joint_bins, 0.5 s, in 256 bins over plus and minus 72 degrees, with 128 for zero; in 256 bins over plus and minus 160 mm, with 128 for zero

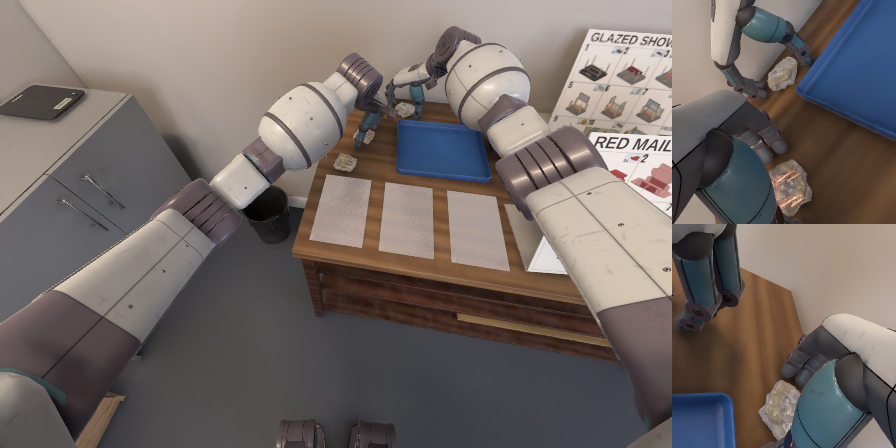R joints 95 16 -41 36 63 -59 -49, 1042 -205 801, 12 -10 -99, 66 75 0, 81, tips 22 8 153, 29 109 154, 6 110 154. L joints 83 9 -51 73 27 -71 15, 908 -73 803, 7 14 -99, -88 47 0, 82, tips 21 -6 153, 30 -109 154, 6 -107 154. Torso joints 406. Base. Camera 216 2 1343, 54 2 -84, 3 -100 0

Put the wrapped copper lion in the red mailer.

128 128 128 128 128 128 128 136 128 134 128 128 121 128 128 122 128 128 128 128 128 128 128 128 136 128 121 128 128 137 128 128 134 128 128 128 128 128
